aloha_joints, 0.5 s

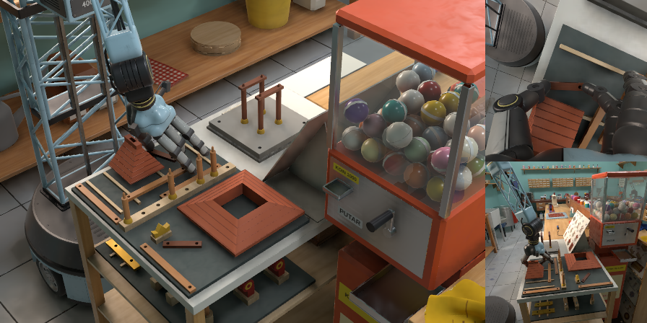R joints 30 47 10 114 10 30 -49, 581 -143 886, -8 26 -96, 95 30 0, 58, tips 0 -41 176, 30 108 170, 0 41 177, -30 108 170. Torso joints 622. Camera 1872 -1013 2041, -59 52 -62, 68 74 -2
[0.522, 0.824, 0.176, 1.989, 0.172, 0.524, -0.854, 0.38, 0.000, -0.041, 0.176, 0.030, 0.108, 0.170, 0.000, 0.041, 0.177, -0.030, 0.108, 0.170, 0.622]

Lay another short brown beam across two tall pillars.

[0.521, 0.763, 0.183, 2.008, 0.177, 0.562, -0.838, 0.29, 0.000, -0.028, 0.173, 0.030, 0.096, 0.176, 0.000, 0.023, 0.174, -0.030, 0.098, 0.175, 0.622]
